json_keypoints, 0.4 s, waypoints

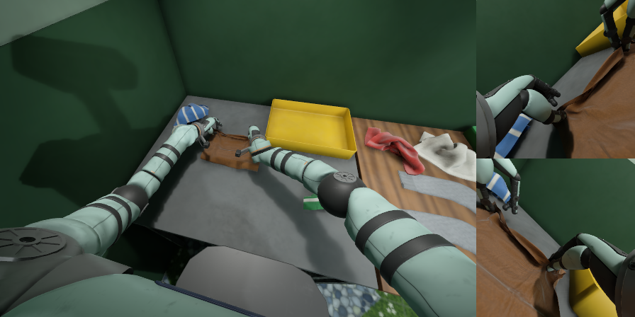R 645 111 806, 43 20 -88, 86 19 47, 0, tips 11 34 106, 17 42 106, 2 41 106. L 656 271 806, 43 -21 -88, -86 19 -47, 24, tips 9 -23 105, 18 -67 109, 3 -53 105. Base. Head 14 49. Camera 122 21 1382, 56 16 -81, 25 -97 -2
{"right": {"points": [592.9, 86.3, 911.3, 636.3, 108.7, 801.2, 653.5, 112.5, 810.6], "thumb": [11.5, 33.8, 105.8], "index": [17.2, 42.4, 105.5], "middle": [2.1, 41.1, 105.6]}, "left": {"points": [604.0, 295.9, 911.0, 636.4, 275.1, 795.2, 674.8, 266.9, 816.0], "thumb": [9.1, -23.3, 104.5], "index": [17.7, -67.4, 108.6], "middle": [3.1, -53.3, 105.1]}, "base": [0.0, 0.0, 0.000], "head": [0.250, 0.848]}

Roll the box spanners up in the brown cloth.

{"right": {"points": [592.8, 86.3, 911.3, 628.8, 107.0, 797.2, 661.1, 114.2, 814.8], "thumb": [10.2, 23.2, 104.4], "index": [17.1, 55.4, 106.6], "middle": [3.7, 53.5, 105.4]}, "left": {"points": [604.0, 295.8, 911.1, 634.7, 275.5, 794.3, 676.6, 266.5, 816.9], "thumb": [8.6, -23.1, 104.7], "index": [18.5, -77.5, 107.5], "middle": [3.1, -53.4, 105.1]}, "base": [0.2, 0.0, 0.000], "head": [0.248, 0.848]}
